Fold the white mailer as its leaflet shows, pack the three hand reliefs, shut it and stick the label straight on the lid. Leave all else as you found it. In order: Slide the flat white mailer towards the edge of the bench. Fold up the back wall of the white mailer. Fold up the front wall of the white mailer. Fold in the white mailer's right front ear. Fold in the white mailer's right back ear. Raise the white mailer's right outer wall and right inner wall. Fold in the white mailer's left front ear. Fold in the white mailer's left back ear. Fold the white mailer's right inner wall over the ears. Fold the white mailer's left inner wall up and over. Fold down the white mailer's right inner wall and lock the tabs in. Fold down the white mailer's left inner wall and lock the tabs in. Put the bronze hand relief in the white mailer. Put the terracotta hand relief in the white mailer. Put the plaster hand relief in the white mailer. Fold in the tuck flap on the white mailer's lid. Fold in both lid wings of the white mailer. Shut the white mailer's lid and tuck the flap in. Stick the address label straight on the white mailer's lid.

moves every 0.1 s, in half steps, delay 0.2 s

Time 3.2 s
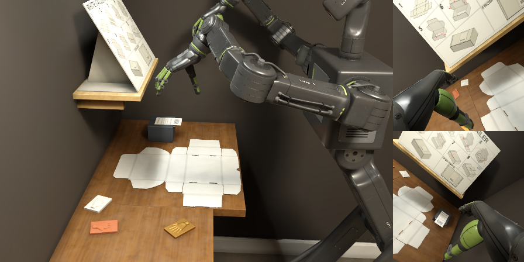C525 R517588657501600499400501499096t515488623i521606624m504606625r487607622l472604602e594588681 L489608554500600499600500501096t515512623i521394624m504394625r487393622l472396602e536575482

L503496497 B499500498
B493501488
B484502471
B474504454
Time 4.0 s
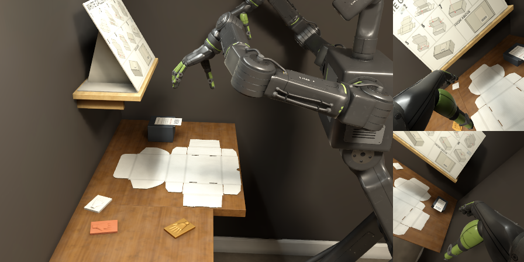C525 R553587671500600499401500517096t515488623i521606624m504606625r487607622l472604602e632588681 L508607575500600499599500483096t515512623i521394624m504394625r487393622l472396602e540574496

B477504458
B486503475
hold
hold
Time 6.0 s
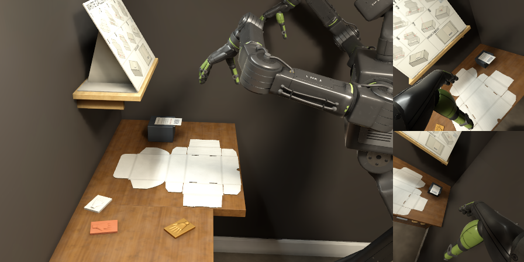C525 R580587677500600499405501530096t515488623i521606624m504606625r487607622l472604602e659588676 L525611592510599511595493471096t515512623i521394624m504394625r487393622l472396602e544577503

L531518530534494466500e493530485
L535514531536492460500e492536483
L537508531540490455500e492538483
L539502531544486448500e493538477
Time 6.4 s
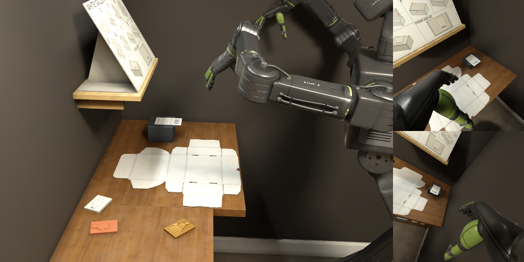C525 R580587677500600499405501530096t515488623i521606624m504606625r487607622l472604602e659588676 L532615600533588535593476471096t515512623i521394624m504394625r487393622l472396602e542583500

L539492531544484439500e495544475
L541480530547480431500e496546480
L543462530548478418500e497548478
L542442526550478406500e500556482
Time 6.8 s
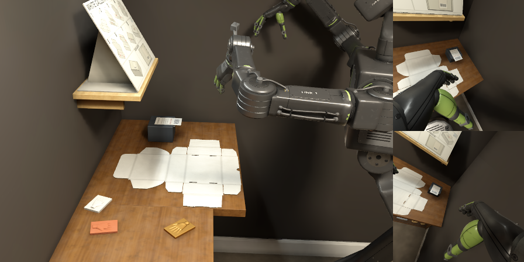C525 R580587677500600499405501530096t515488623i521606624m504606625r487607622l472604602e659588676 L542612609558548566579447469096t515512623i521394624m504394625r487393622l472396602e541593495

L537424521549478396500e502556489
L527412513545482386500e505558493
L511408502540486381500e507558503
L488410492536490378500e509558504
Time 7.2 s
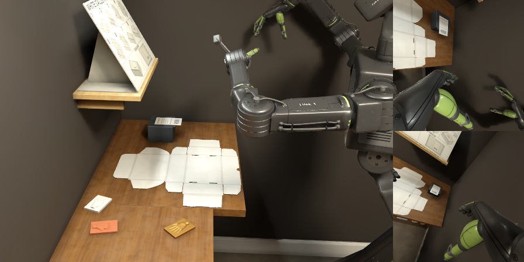C525 R580587677501600499405501530096t515488623i521606624m504606625r487607622l472604602e659588676 L550594616553473580529417452096t515512623i521394624m504394625r487393622l472396602e541604491

L468422484533492375500e513562501
L448440476530494371500e515562503
L430464470528496369500
L419490466525498366500
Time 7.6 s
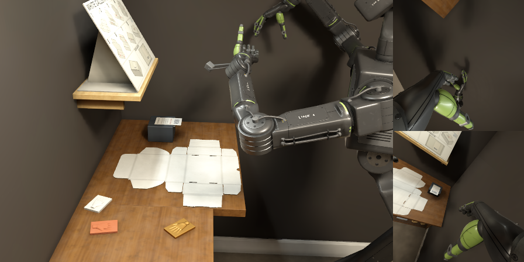C525 R580587677500600499405501530096t515488623i521606624m504606625r487607622l472604602e659588676 L541576613493427569458440432096t515512623i521394624m504394625r487393622l472396602e544617491

L417516466522500364500
L422544468521502367500
L432568467519504369500e529560500
L447588470517506370500
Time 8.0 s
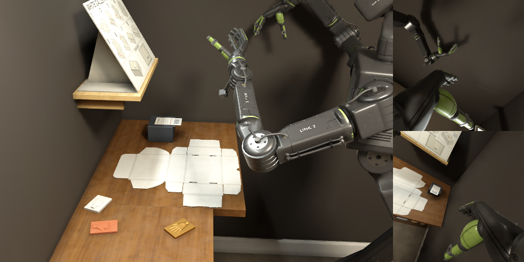C525 R580587677500600499405501530096t515488623i521606624m504606625r487607622l472604602e659588676 L520580606428460557434515427096t515512623i521394624m504394625r487393622l472396602e548629490

L466604474515506370500
L484614473512504373500
L499626467506500376500e534548489
L507634456498494386500e536546484
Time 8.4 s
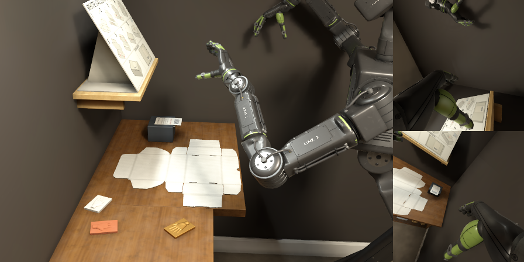C525 R580587677500600499405501530096t515488623i521606624m504606625r487607622l472604602e659588676 L511606600426532559478572434096t515512623i521394624m504394625r487393622l472396602e555640488

L506634440488486402500
L498628425476478423500
L494616415470474443500
L497608407466474454500e518512468
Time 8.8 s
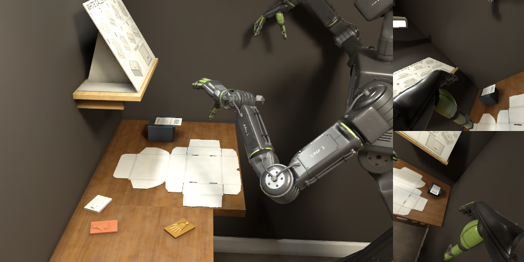C525 R580587677500600499405501530096t515488623i521606624m504606625r487607622l472604602e659588676 L513637587464579549539560431096t515512623i521394624m504394625r487393622l472396602e561648483

L500596404465474460500e518510470
L505582407468474464500e515506472
L508570410471476469500e511504473
L513562416472478473500e509502476
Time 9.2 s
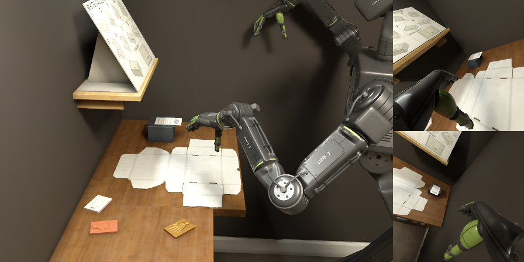C525 R580587677500600499405501530096t515488623i521606624m504606625r487607622l472604602e660588676 L514660566486597522568525431096t515512623i521394624m504394625r487393622l472396602e566650475

L514550421474480475500e510500478
L516538431477482478500e508500482
L516532439480486482500e507500484
L514524452485488485500
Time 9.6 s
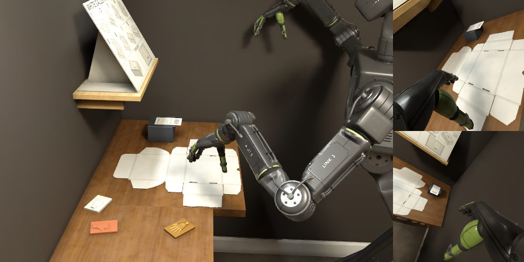C525 R580587677500600499405501530096t515488623i521606624m504606625r487607622l472604602e659588676 L518672548503600502581498441096t515512623i521394624m504394625r487393622l472396602e568651469

L512516461487490488500
L510512471490494492500
L506506482495496497500
hold
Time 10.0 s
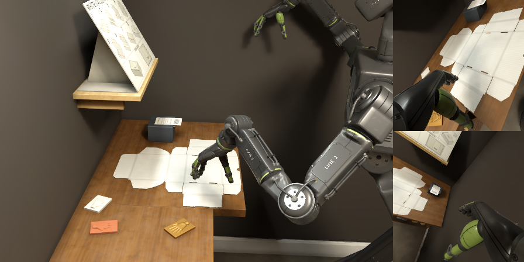C525 R580587677500600499405501530096t515488623i521606624m504606625r487607622l472604602e659588676 L521676539513599492584485448096t515512623i521394624m504394625r487393622l472396602e569651467

L501498496500500500500
hold
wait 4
L503496497
hold
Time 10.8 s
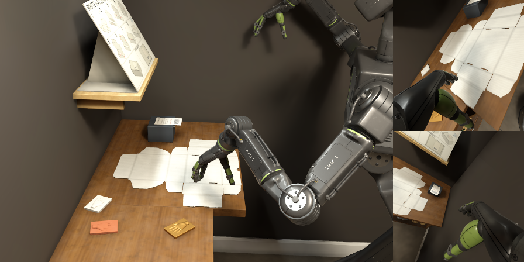C525 R580587677500600499405501530096t515488623i521606624m504606625r487607622l472604602e659588676 L521677538513599492584485449096t515512623i521394624m504394625r487393622l472396602e570651466

hold
hold
R499496496
R489498498502500502500
R473498500506498501500
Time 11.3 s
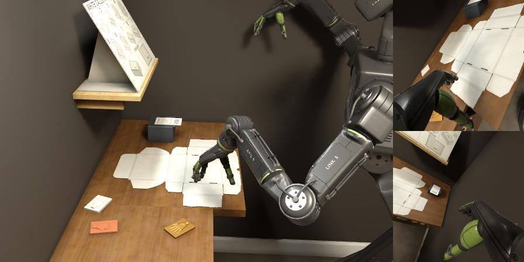C525 R579587677500600499405501530096t515488623i521606624m504606625r487607622l472604602e659588676 L521676538513599492584485449096t515512623i521394624m504394625r487393622l472396602e570651466

R457500499508496500500e462500502
R438506497509494502500e445506501
R423512494511494502500e430510498
R410520490511492502500e419514495
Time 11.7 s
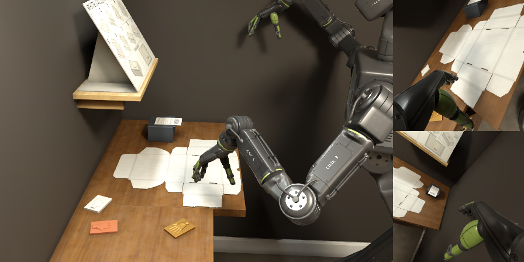C525 R570588677499600504404498527096t515488623i521606624m504606625r487607622l472604602e651588677 L521676538513599492584485449096t515512623i521394624m504394625r487393622l472396602e570651466

R399530485511492504500e412526490
R393544480509492504500e411538484
R390564472507490503500e405552475 Le500500500
R389580466504490501500e407568465
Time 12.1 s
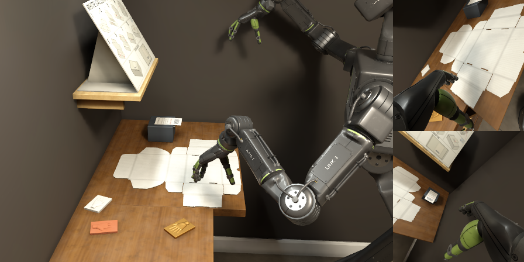C525 R547595675497599511402495521096t515488623i521606624m504606625r487607622l472604602e632594674 L521676538513599492584485449096t515512623i521394624m504394625r487393622l472396602e570651466

R393598459500492500500e413578455
R404616453498494498500e419586446
R417632446495496495500e429596435
R435638442494498493500e444596430 L502498498
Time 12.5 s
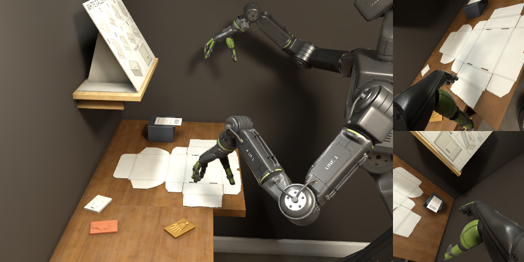C525 R524618666497599511401496515096t515488623i521606624m504606625r487607622l472604602e613610664 L521677538513599492584485449096t515512623i521394624m504394625r487393622l472396602e570651466

R452644439494498491500e456592426
R468644437492498490500e470588425
R483638438491498488500e480578426
R494626442494500489500e488566433
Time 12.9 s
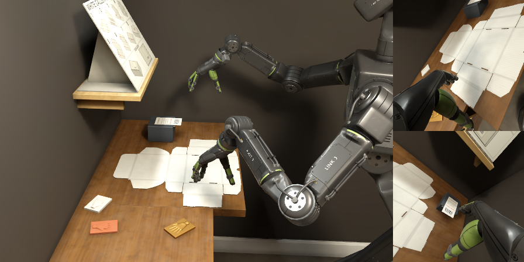C525 R512650653505600504401504513096t515488623i521606624m504606625r487607622l472604602e603631648 L521676538513599492584485449096t515512623i521394624m504394625r487393622l472396602e570651466

R501608447494500489500e495554440
R507586456494500491500e497542449
R509560467496500493500e500530463
R508534480e499516478
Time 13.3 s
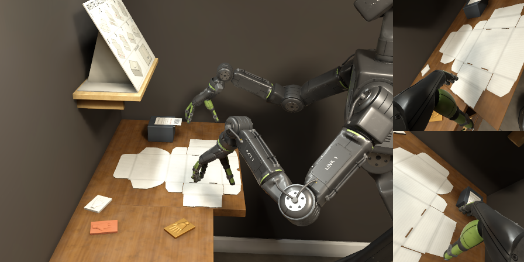C525 R512674641514599499402514512096t515488623i521606624m504606625r487607622l472604602e602643635 L521677538513599492584485449096t515512623i521394624m504394625r487393622l472396602e570651466

R505512493
hold
R502498500
hold
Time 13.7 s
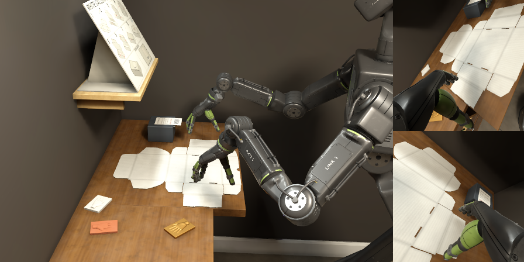C525 R513679639515599499402515512096t515488623i521606624m504606625r487607622l472604602e603646632 L521677538513599492584485449096t515512623i521394624m504394625r487393622l472396602e570650466

hold
hold
R504496499
R504494499
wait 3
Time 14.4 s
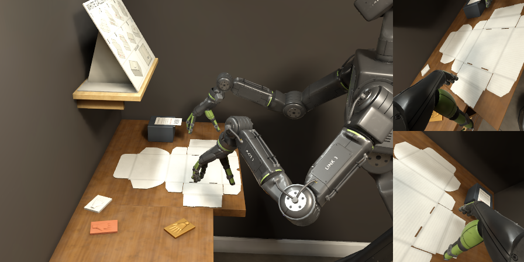C525 R513679638515599499402515512096t515488623i521606624m504606625r487607622l472604602e603646632 L521677538513599492584485449096t515512623i521394624m504394625r487393622l472396602e570650466

R497508503 L478514501
R491522504 L453530502
R486528503498498498500 L445536501
R487526505 L445534501500500500500
R489524504 L447532501
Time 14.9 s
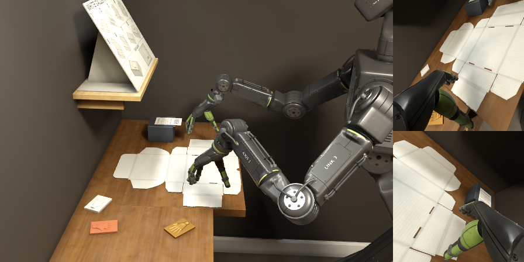C525 R512683639516599498402516512096t515488623i521606624m504606625r487607622l472604602e601645631 L514681538513599492584484449096t515512623i521394624m504394625r487393622l472396602e568650468

R490522502 L451530502500500500500
R494512501 L472518502
L494504499
hold
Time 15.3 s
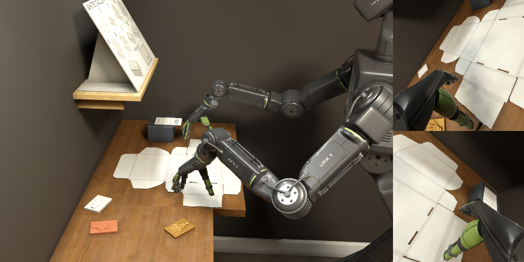C525 R509688640516599497402516511096t515488623i521606624m504606625r487607622l472604602e599644630 L503689538515599492584483449096t515512623i521394624m504394625r487393622l472396602e565650473

hold
hold
hold
L500498502
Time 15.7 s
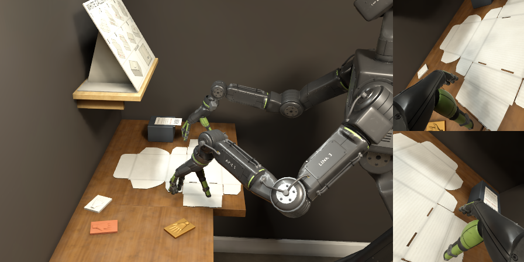C525 R509688640516599498402516511096t515488623i521606624m504606625r487607622l472604602e599644630 L502689538514599492584484449096t515512623i521394624m504394625r487393622l472396602e566650473

hold
hold
hold
R504510499 L504510501
R504524499 L504522501
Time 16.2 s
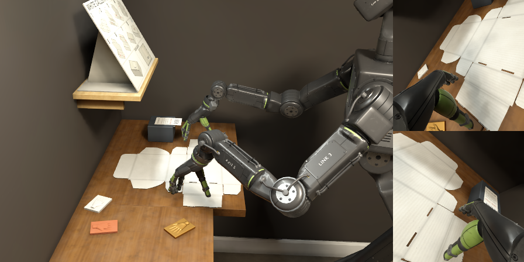C525 R508688640516599498402516511096t515488623i521606624m504606625r487607622l472604602e599644630 L502689538514599492584484449096t515512623i521394624m504394625r487393622l472396602e565650473

R504530499 L502528500
R504524499 L502526500
R504514499 L504516499
hold
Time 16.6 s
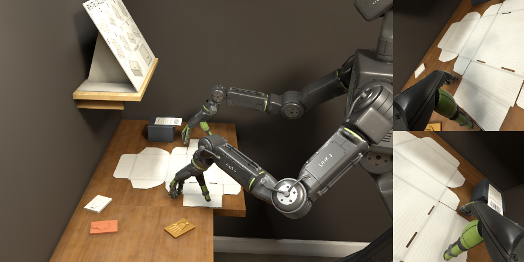C525 R509694640516599498402516511096t515488623i521606624m504606625r487607622l472604602e600645629 L502694539514599492584484449096t515512623i521394624m504395625r487393622l472396602e567651474

hold
hold
R529504492 L527506490
R558504484 L552506483m501499501
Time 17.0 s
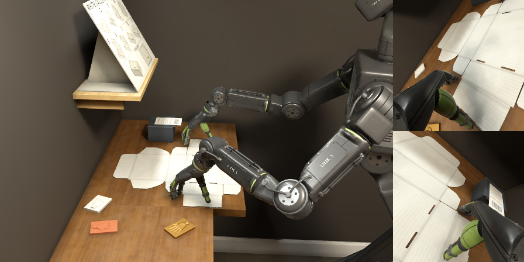C525 R509694640515599498402515511096t515488623i521606624m504606625r487607622l472604602e600645629 L502694539512599493585485449096t515512623i521394624m504394625r487393622l472396602e567651474

R574502482 L565506480
R574502482 L565504480m501505502
R572502481m500497501 L565504480m501507502
R568502482 L561506481
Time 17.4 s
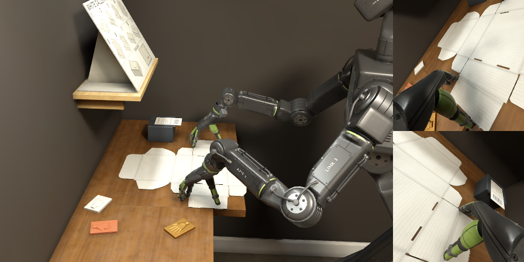C525 R522694637514599498402514511096t515488623i521606624m504608625r487607622l472604602e613655631 L514694535512599493585486449096t515512623i521394624m504389625r487393622l472396602e574654466

R568502482m500497501 L561506481m500507501
R570504481m500496501 L563506480
R572504481i500499501 L565506478m500507501
R566502484 L561504481m500507502
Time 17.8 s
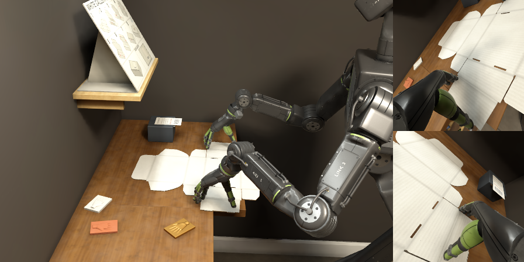C525 R536694633514599498402514511096t515488623i521606624m504608625r487607622l472604602e626661633 L526694532512599493585486449096t515512623i521394624m504392625r487393622l472396602e581655459

R543502491 L540504487
Rm501497501
R504504499 Lm501506501
hold
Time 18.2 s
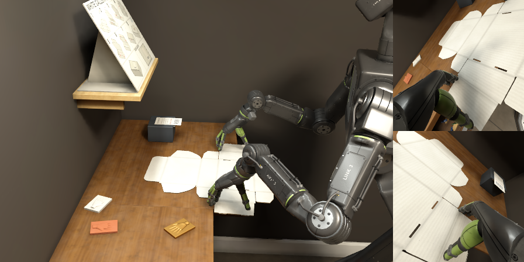C525 R545694631514599498402515511096t515488623i521604625m504606626r487607622l472604602e634664633 L534694530512599493584486448096t515512623i521394624m504394626r487393622l472396602e585655454

R504500499i500502499 L505504495
R500478500m500499500 L506488489
R494456499500502498500i500503499m500499500 L504472481497498497500m500504501
R493458497m500501500 L505466487504494491500m500499500
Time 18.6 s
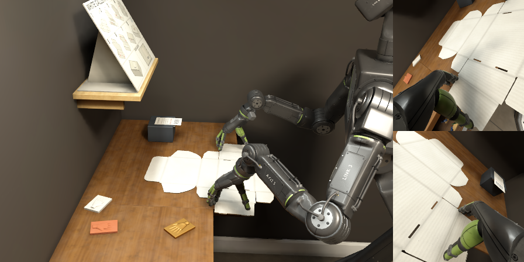C525 R544693631515599498402516511096t515488623i521602625m505604626r487607622l472604602e633663634 L534693529513599492584485448096t515512623i521394624m505398626r487393622l472396602e585655454

R500478492500498500500i500503499m500502499 L516468497513490483500m499496499
R505492485498496502500 L530474506525478464500m499495499
R507496476499496504500 L541478510538466447500
R509498465499496506500 L535482511544460439500
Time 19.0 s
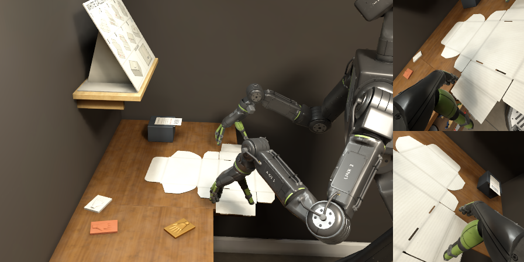C525 R544687629515599498402515511096t515488623i521606624m504606625r487607622l472604602e631662634 L538687528528596504586477455096t515512623i521394624m504395626r487393622l472396602e585654452

R511498455500494508500 L525484511544460438500
R513498444501492512500 L508484510541464442500
R517498435501492514500 L492482512540466447500
R519498424499490515500 L482482512538466447500
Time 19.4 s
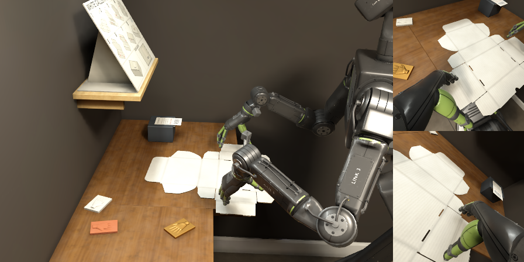C525 R545687619508600498401508506096t515488623i521606624m504606625r487607622l472604602e635665631 L544682532559567546581450468096t515512623i521394624m504394625r487393622l472396602e591657452

R521498416499488515500 L475486509538466447500
R525498407499486516500 L468488505538466449500
R529498398498484521500 L461490500538466449500
R534498389499484523500 L445494493536466449500
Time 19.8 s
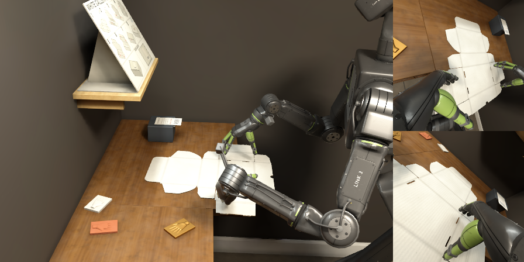C525 R550687601497600498400497497096t515488623i521606624m504606625r487607622l472604602e642670624 L538678535561523576564430469096t515512623i521394624m504394625r487393622l472396602e593662458

R538500380499484523500 L426496489536466447500
R539500373499482523500e547514453 L408498483538466447500
R539498377499482523500e537506474 L406498479535468452500
R527498425499488515500e521502492 L442498486520480471500
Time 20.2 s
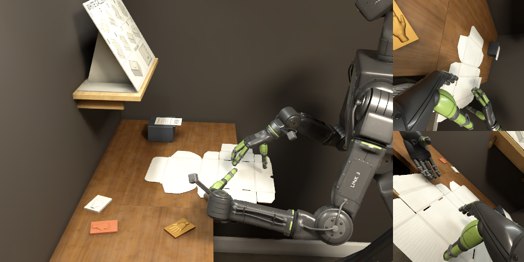C525 R557687574480598496403479485096t515488623i521606624m504606625r487607622l472604602e653673613 L521675533539477589542418461096t515512623i521394624m504394625r487393622l472396602e589664467

R511500475e506500501 L481498498
Re500500502
R501498504498500500500 L504498501
hold
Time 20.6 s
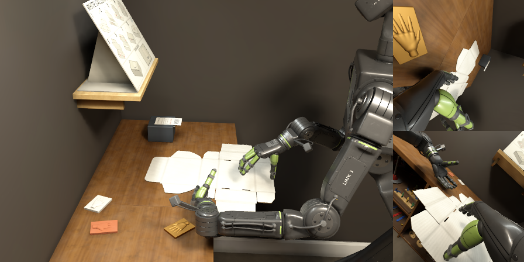C525 R560687564474596494406473480096t515488623i521606624m504606625r487607622l472604602e655674612 L513674531527464589535417456096t515512623i521394624m504394625r487393622l472396602e585663470

hold
L502498502500500500500
L502498502
R503500503
R501500506
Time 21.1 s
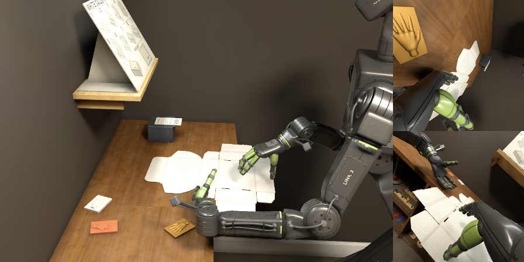C525 R560687564473596493406473480096t515488623i521606624m504606625r487607622l472604602e655674612 L513675531527465590535417457096t515512623i521394624m504394625r487393622l472396602e585663470

hold
R502498502
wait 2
Rt505503501i500502499m500501500
Rt534524502i502513494m500508499r500503499
Rt557554489i503522488m500525494r499512496l498504497
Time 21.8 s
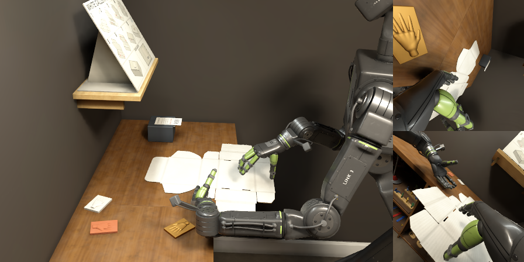C525 R560687565473596494406473480096t515488623i521606624m504606625r487607622l472604602e655674612 L513675531527465590535417457096t515512623i521394624m504394625r487393622l472396602e585663470

Rt552580469i505532477m500538484r497525488l494507495
Rt515587454i504523482m500535480r496527484l491513489
Rt486565462m500517488r497519487l490515486
Rt479534479m500508492r498510492l494511489
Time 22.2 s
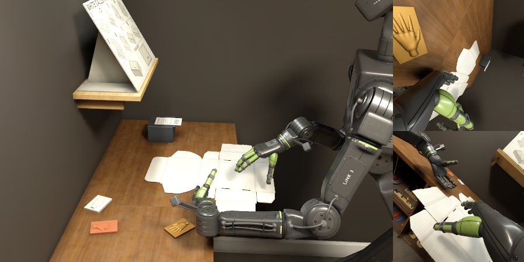C525 R560687565473596494406473480069t579553605i525634607m504639615r486626614l469607600e655674612 L513675531527465590535417457096t515512623i521394624m504394625r487393622l472396602e585663470

Rt486513493i500501498m500504496r499508492
Rt492505498m500504496l498504495
R504520501i500500499r499504495l498505494
R504562501i501504495 L506500499
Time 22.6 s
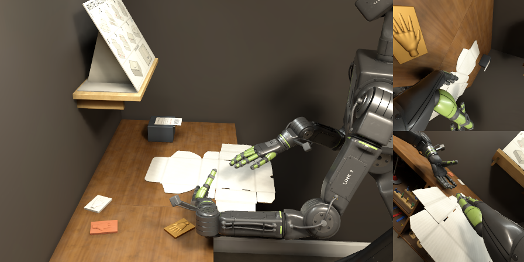C525 R560687565473596493406473480030t559602575i526640601m504652603r483642601l462618591e655674612 L513675531527465590535417457096t515512623i521394624m504394625r487393622l472396602e585663470

R506584501500498500500
R506578501t501500500 L506498499
R504562501l500502497 L504498501500498500500
R502548502t499500500i500503496
